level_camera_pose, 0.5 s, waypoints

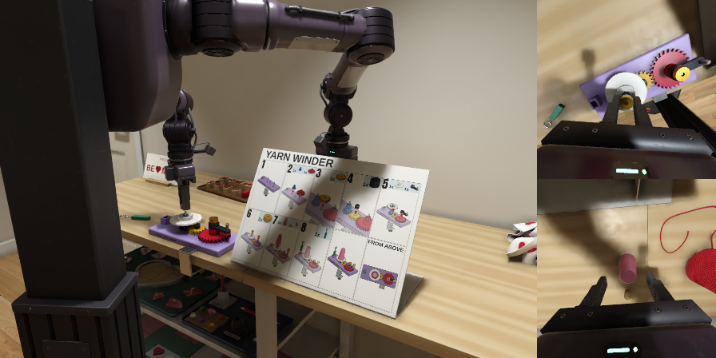R 188 350 1105, 0 100 0, -82 0 58, 71. L -243 381 1063, 1 100 0, 43 -1 -90, 24. Base. Camera 482, 0 28 96, 100 2 0
R547588526500600500418500558071 L439595516501600500543499410024 B500500500

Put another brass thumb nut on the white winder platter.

L439597516500600500543500410016
